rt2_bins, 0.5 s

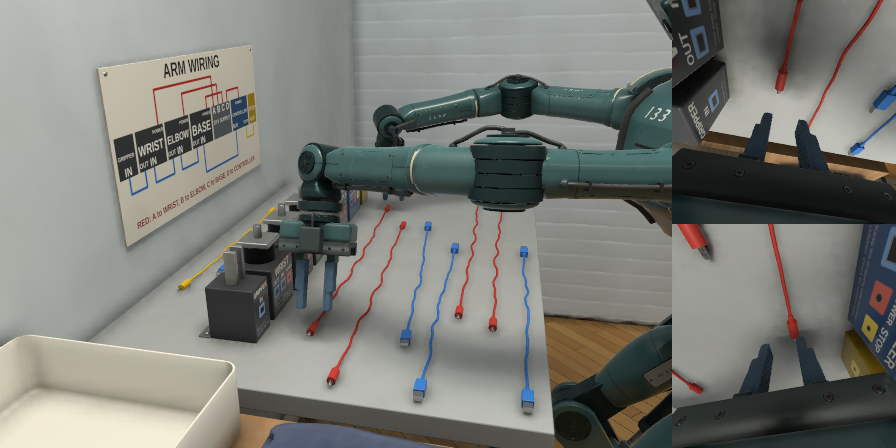R 608 -347 44, 0 -34 -94, 100 2 0, 30. L 602 297 68, -1 35 -94, -100 -1 1, 30. Base. Camera 326 1067 483, 28 -90 -34, -96 -28 -3

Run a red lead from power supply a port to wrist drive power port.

0 128 128 128 128 128 128 185 140 106 117 128 128 130 192 128 128 128
